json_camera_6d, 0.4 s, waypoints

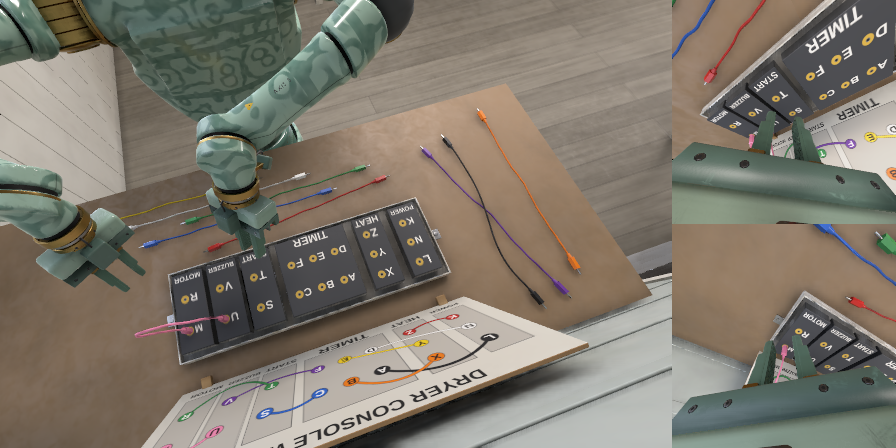R -365 94 561, 16 62 77, 50 -72 48, 24. L -154 42 586, -1 71 70, 85 38 -37, 24. Base. Camera 1534, -2 -37 -93
{"right": {"position": [-0.365, 0.094, 0.561], "rotation": [-0.853, -0.306, 0.423, 0.498, -0.719, 0.485], "gripper": 0.024}, "left": {"position": [-0.154, 0.042, 0.586], "rotation": [0.533, -0.588, 0.608, 0.846, 0.383, -0.371], "gripper": 0.024}, "base": [0.000, 0.000, 0.000]}

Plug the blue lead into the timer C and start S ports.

{"right": {"position": [-0.394, 0.041, 0.589], "rotation": [-0.947, -0.316, -0.060, 0.198, -0.720, 0.665], "gripper": 0.024}, "left": {"position": [-0.099, -0.043, 0.622], "rotation": [0.649, -0.751, 0.126, 0.659, 0.472, -0.585], "gripper": 0.024}, "base": [0.000, 0.000, 0.000]}
